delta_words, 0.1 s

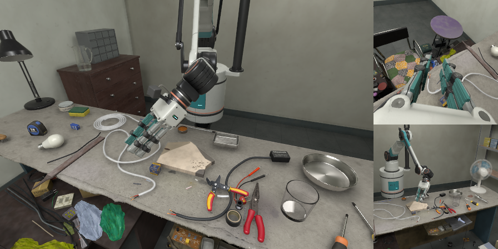R -141 316 412, -70 63 -33, -43 0 90, 29. Camera 521, -1 53 85, 100 1 0

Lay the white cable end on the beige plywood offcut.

R down 22
